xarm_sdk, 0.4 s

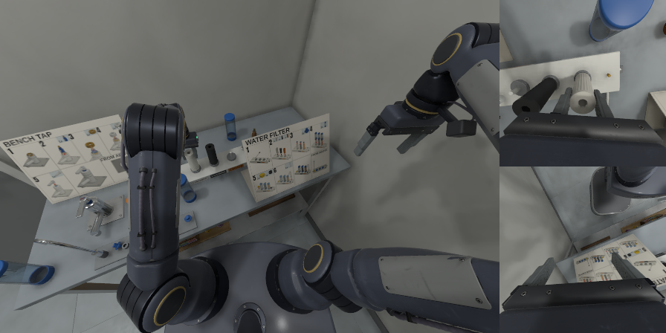R 316 -372 394, 0 0 -100, 0 100 0, 110. L 552 228 139, 0 0 -100, -11 99 0, 40. Base. Camera 46 -6 719, 59 -4 -80, -7 -100 0
right.set_servo_cartesian([315.7, -372.2, 393.7, 179.9, 0.0, 179.9])
right.set_gripper_position(850)
left.set_servo_cartesian([551.5, 227.6, 138.6, -179.9, 0.0, -173.9])
left.set_gripper_position(312)
base.move(0.0, 0.0, 0.0)

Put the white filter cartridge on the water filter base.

right.set_servo_cartesian([315.6, -372.1, 393.6, 180.0, 0.0, 179.9])
left.set_servo_cartesian([551.6, 228.1, 137.0, -180.0, 0.0, -173.9])
left.set_gripper_position(443)
